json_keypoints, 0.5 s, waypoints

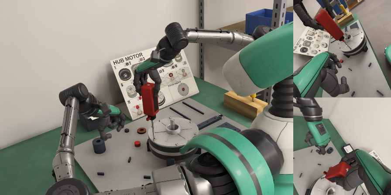R 473 94 303, 2 -2 -100, 90 44 1, 35, tips 15 21 124, 22 72 126, 4 72 125, -12 69 121, -28 83 110. L 484 236 192, 0 0 -100, -31 95 0, 16, tips 17 -25 106, 17 -69 108, 6 -44 74, -10 -40 66, -21 -39 60. Base. Camera -269 554 742, 76 -46 -46, -56 -83 -9
{"right": {"points": [470.7, 96.0, 423.1, 448.2, 81.9, 302.9, 498.0, 106.4, 303.5], "thumb": [15.3, 21.4, 124.0], "index": [21.8, 71.8, 125.6], "middle": [4.0, 71.9, 125.1], "ring": [-12.5, 69.4, 121.1], "little": [-27.9, 82.5, 109.7]}, "left": {"points": [484.4, 236.7, 311.8, 478.3, 253.5, 191.7, 489.3, 219.3, 191.8], "thumb": [17.2, -25.2, 106.4], "index": [17.0, -68.6, 107.7], "middle": [6.0, -43.6, 73.9], "ring": [-9.6, -40.4, 66.2], "little": [-21.1, -38.7, 59.8]}, "base": [0.0, 0.0, 0.000]}

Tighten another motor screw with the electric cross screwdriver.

{"right": {"points": [472.4, 95.6, 414.7, 455.7, 84.9, 294.7, 491.9, 102.3, 294.8], "thumb": [20.1, 63.5, 105.9], "index": [20.4, 47.1, 117.7], "middle": [4.0, 58.6, 120.5], "ring": [-11.5, 64.0, 119.6], "little": [-27.8, 82.5, 109.7]}, "left": {"points": [485.4, 236.7, 311.3, 479.3, 253.4, 191.3, 490.2, 219.4, 191.3], "thumb": [17.2, -24.9, 106.5], "index": [16.8, -68.6, 107.7], "middle": [6.0, -43.7, 74.1], "ring": [-9.6, -40.5, 66.2], "little": [-20.9, -38.7, 60.0]}, "base": [0.0, 0.1, 0.000]}
